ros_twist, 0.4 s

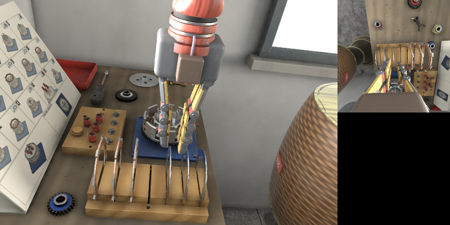R 463 191 974, 0 0 -100, 98 22 0, 18. Base. Camera 432 551 1256, 11 -83 -55, -97 -20 12

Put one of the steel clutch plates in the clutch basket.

twist: {linear: {x: 0.000, y: 0.004, z: -0.037}, angular: {x: 0.00, y: 0.00, z: 0.00}}
gripper: {position: 0.018}
cmd_vel: {linear: {x: 0.000, y: 0.000}, angular: {z: 0.000}}
